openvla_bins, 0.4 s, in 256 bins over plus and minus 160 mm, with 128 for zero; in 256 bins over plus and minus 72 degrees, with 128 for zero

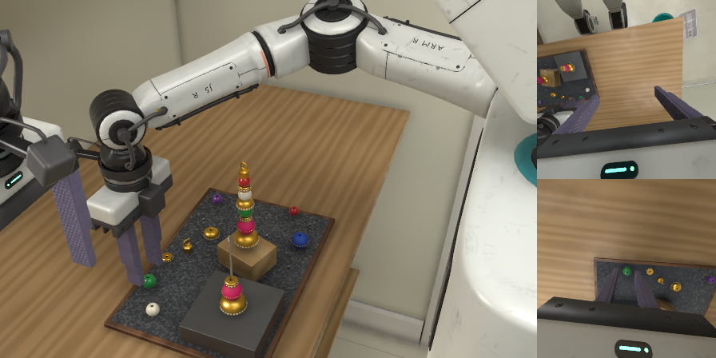R -187 133 887, 1 80 60, 44 -54 72, 36. L -219 116 554, 1 80 60, -39 56 -73, 128. Base. Camera 692, -1 -80 -60

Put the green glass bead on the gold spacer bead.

129 143 140 128 128 128 72 128 128 128 128 128 128 255 128 128 128
